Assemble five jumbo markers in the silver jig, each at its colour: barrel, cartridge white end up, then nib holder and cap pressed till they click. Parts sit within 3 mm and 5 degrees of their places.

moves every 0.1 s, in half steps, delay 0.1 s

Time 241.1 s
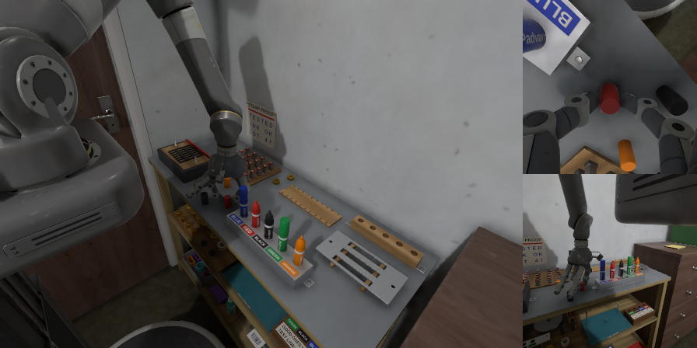C533 R475635421495600501402495518022t500476676i530621660m500522679r470621660e438475414

Rt500506498i500501499m500490496r500501499
Rt500510496i500497502m500484493r500497502
Rt500512496i500494505m500482493r500494505
R500492500i500493505r500493506
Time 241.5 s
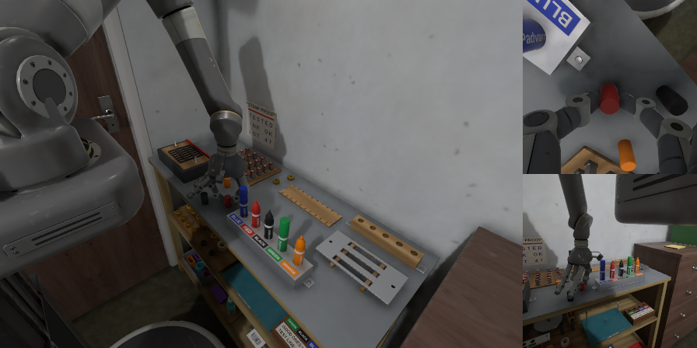C533 R475635421495600501402495518019t500477676i530617664m500520678r470617664e438475414

R500476500500498500500t500512496i500495504r500495504
R502456499i500495503r500495503
R502436496500496500500i500494504
R506418491500494500500r500496502
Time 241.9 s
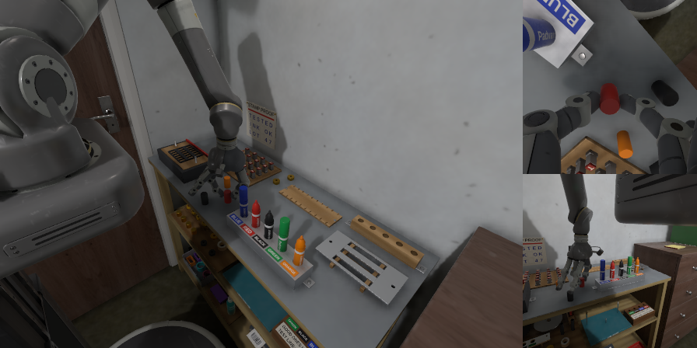C533 R475628420496600501402495517019t500477676i530610669m500520678r470610669e436471412

R511408484500494500500i500495503r500494503
R518406477498494501500r500493504
R526412465498492501500r500493504
R535422454498492501500i500497501r500493503
